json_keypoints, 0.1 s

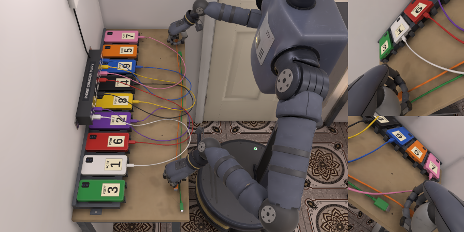R 382 -423 17, 1 1 -100, 100 9 1, 0, tips 18 41 107, 19 53 108, 6 45 62, -10 43 56, -22 42 51. L 387 279 18, -1 15 -99, -100 -6 0, 0, tips 17 -41 106, 19 -53 107, 7 -45 62, -10 -43 55, -22 -42 51. Base. Camera 398 789 1144, 0 -58 -82, -100 0 0
{"right": {"points": [381.1, -424.2, 136.5, 371.7, -424.3, 16.4, 391.7, -422.6, 16.6], "thumb": [17.7, 40.7, 106.6], "index": [18.9, 52.8, 108.0], "middle": [6.4, 44.9, 62.2], "ring": [-10.4, 42.8, 55.7], "little": [-21.9, 41.6, 50.5]}, "left": {"points": [388.6, 261.0, 136.8, 377.4, 278.8, 18.2, 397.3, 280.1, 18.2], "thumb": [17.3, -40.5, 106.3], "index": [19.0, -53.2, 107.5], "middle": [6.6, -44.9, 62.4], "ring": [-10.4, -43.1, 55.5], "little": [-22.1, -42.1, 50.7]}, "base": [0.0, 0.0, 0.000]}

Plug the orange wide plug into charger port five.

{"right": {"points": [380.1, -423.0, 138.5, 370.8, -424.7, 18.5, 390.7, -423.1, 18.5], "thumb": [19.1, 50.7, 100.7], "index": [21.4, 43.4, 102.0], "middle": [6.4, 44.6, 62.8], "ring": [-10.2, 42.4, 55.7], "little": [-21.2, 40.8, 50.8]}, "left": {"points": [387.2, 259.9, 139.2, 376.4, 278.7, 20.7, 396.3, 280.1, 20.8], "thumb": [19.4, -50.6, 100.0], "index": [21.0, -43.9, 102.1], "middle": [6.6, -44.1, 62.2], "ring": [-10.6, -42.8, 55.5], "little": [-21.6, -41.8, 50.8]}}
